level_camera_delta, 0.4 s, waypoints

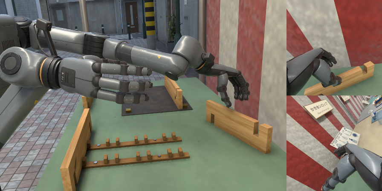R -30 105 490, 90 15 41, 41 5 -91, 96, tips 17 -13 122, 29 106 123, 6 107 125, -18 107 121. L 274 275 766, 26 94 -22, -89 15 -43, 46, tips 17 -16 124, 26 -78 125, 6 -78 125, -15 -78 120. Base. Camera 1196, -2 30 95, 100 7 0

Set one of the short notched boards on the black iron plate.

R500500500 L498533500500500500488t500494500i499506500m500506500r500505500
